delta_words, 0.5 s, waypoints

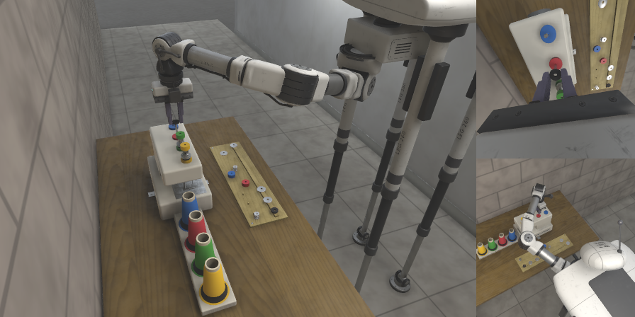R -191 525 940, -1 100 0, 95 1 33, 21. Base. Camera 775, 0 58 81, 100 0 0

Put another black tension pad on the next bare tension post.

R down 11 close 21 B500500500
